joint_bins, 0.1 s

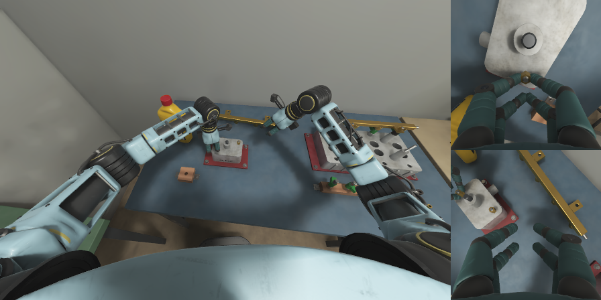R joints 32 40 -26 103 55 -85 80, 549 -210 175, 35 30 -89, 65 -76 0, 23, tips 19 -20 131, 19 19 131, -19 19 131, -19 -19 131. L joints 59 12 -68 71 -124 92 -113, 515 35 89, 0 0 -100, -97 -24 0, 7, tips 19 11 130, 19 -12 130, -19 -4 130, -19 5 130. Torso joints 918. Base. Head -3 56. Camera 126 -5 647, 56 -3 -83, -5 -100 0

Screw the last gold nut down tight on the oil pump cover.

128 128 128 128 128 128 128 53 128 128 128 128 128 128 128 128 128 128 128 128 129 128 126 128 129 126 115 0 128 128 128 128 128 128 128 128 128 128 128 128 128 128 128 128 128 128
